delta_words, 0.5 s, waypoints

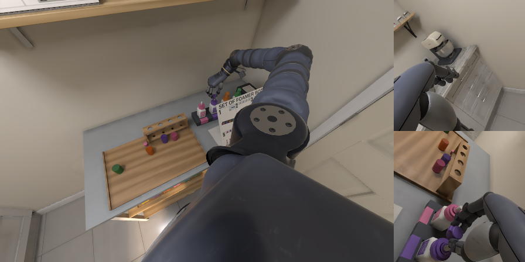R 103 521 623, -1 100 0, -94 -1 -33, 14, tips 14 32 124, 23 61 125, 6 59 125, -10 43 56, -22 41 51. L -553 317 -189, -33 94 10, 90 34 -26, 96, tips 15 12 123, 21 -106 124, 4 -106 125, -13 -107 122, -28 -104 102. Base. Head -54 55. Camera 708, 0 82 57, 100 0 0

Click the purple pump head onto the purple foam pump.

R right 11 down 8 away 13 ccw 3 tipright 1 close 13t502515495i498491497m500493497r500499500l501499501 L right 0 B500500500 E500500
